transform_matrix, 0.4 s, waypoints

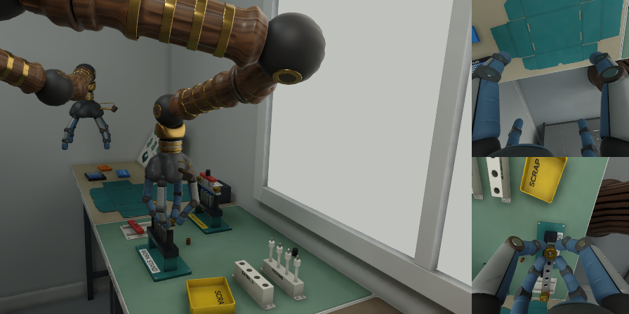R 501 -241 158, 0 -1 -100, -31 95 -1, 31, tips 0 -25 178, 26 0 179, 0 26 179, -25 0 179. L 823 446 239, 0 0 -100, 0 -100 0, 195, tips 0 110 179, 110 0 179, 0 -110 179, -110 0 179. Camera -232 -817 520, 87 46 -20, 47 -88 4
right matrix: -0.952 -0.307 0.003 0.501 -0.307 0.952 -0.006 -0.241 -0.001 -0.007 -1.000 0.158; gripper: 0.031; thumb: 0.000 -0.025 0.178; index: 0.026 0.000 0.179; middle: 0.000 0.026 0.179; ring: -0.025 0.000 0.179
left matrix: 1.000 0.000 -0.002 0.823 0.000 -1.000 0.002 0.446 -0.002 -0.002 -1.000 0.239; gripper: 0.195; thumb: 0.000 0.110 0.179; index: 0.110 0.000 0.179; middle: 0.000 -0.110 0.179; ring: -0.110 0.000 0.179

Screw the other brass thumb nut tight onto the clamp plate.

right matrix: -0.652 -0.758 0.004 0.501 -0.758 0.652 -0.003 -0.242 0.000 -0.005 -1.000 0.159; gripper: 0.008; thumb: 0.000 -0.017 0.179; index: 0.016 0.000 0.180; middle: 0.000 0.017 0.179; ring: -0.018 0.000 0.179
left matrix: 1.000 0.000 -0.001 0.823 0.000 -1.000 0.001 0.447 -0.001 -0.001 -1.000 0.239
